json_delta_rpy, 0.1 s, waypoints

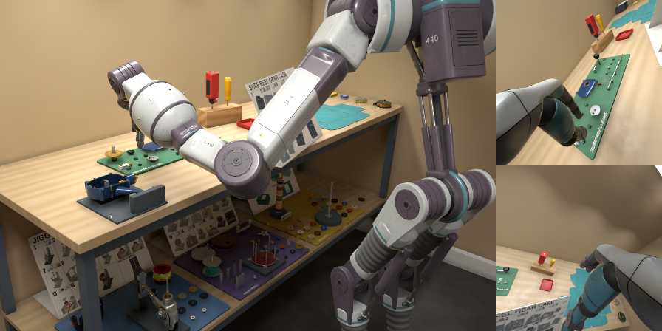R 597 68 567, 0 0 -100, 100 0 0, 119, tips 21 -14 152, 30 130 154, 6 130 155. L 475 671 108, 5 -1 -100, -97 25 -5, 9, tips 22 -37 153, 24 -79 155, 8 -54 93. Base. Camera -923 989 584, 83 -42 -37, -44 -90 3

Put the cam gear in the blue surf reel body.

{"right": {"position": {"x": -0.1, "y": 0.1, "z": -0.1}, "rotation": {"roll": 0.0, "pitch": 0.1, "yaw": 0.1}, "thumb": {"thumb_x": -0.1, "thumb_y": 0.1, "thumb_z": 0.0}}, "left": {"position": {"x": 35.6, "y": -27.1, "z": -12.3}, "rotation": {"roll": 0.1, "pitch": -1.4, "yaw": -1.7}, "grip": 0.08, "thumb": {"thumb_x": -0.2, "thumb_y": -0.1, "thumb_z": 0.0}, "index": {"index_x": -0.1, "index_y": 0.4, "index_z": -0.1}, "middle": {"middle_x": -0.1, "middle_y": 0.0, "middle_z": 0.1}}, "base": {"forward": -0.4, "left": 0.3, "turn_left": 0.0}}
